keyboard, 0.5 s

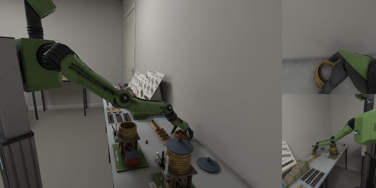R 276 501 898, 10 96 26, 94 0 -35, 96, tips 15 -12 123, 24 106 124, 6 106 125, -10 40 66. Base. Camera 524, 1 26 97, 100 -3 0

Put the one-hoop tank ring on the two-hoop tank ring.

> x6 thumb 0 4 1 index -1 -7 1 middle 0 -9 0
